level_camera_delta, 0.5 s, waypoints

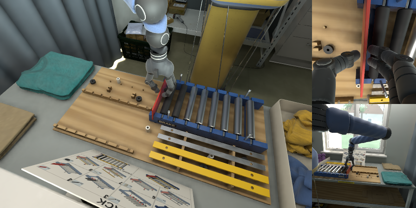R 25 547 474, 7 100 -3, 95 -8 -31, 16, tips 0 -20 176, 15 18 178, -15 19 178. Base. Camera 653, 0 81 59, 100 0 0

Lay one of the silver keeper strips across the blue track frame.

R513453482500497500492t500506498i500496498m500494498 B500500500
